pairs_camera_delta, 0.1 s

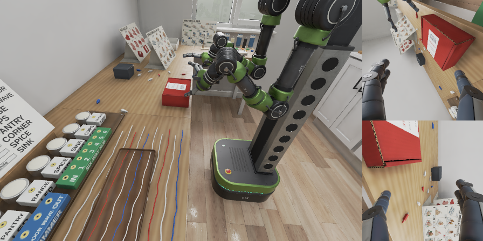R 56 -356 1058, -91 29 31, -42 -74 -53, 126, tips 0 -75 145, 12 74 147, -12 74 147. L 40 -198 777, -48 -25 84, -17 97 18, 126, tips 0 75 145, 12 -74 146, -12 -74 146. Base. Camera 506, 4 -79 -62

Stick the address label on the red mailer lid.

R: position x=+0 y=+0 z=+0 thumb thumb_x=+0 thumb_y=+0 thumb_z=+0 index index_x=+0 index_y=+0 index_z=+0 middle middle_x=+0 middle_y=+0 middle_z=+0 | L: position x=+0 y=+1 z=-3 rotation rx=+0.2 ry=-0.5 rz=-0.2 thumb thumb_x=+0 thumb_y=-1 thumb_z=+0 index index_x=+0 index_y=+1 index_z=+0 middle middle_x=+0 middle_y=+0 middle_z=+0 | base forward=+0 left=+0 turn_left=+0.0
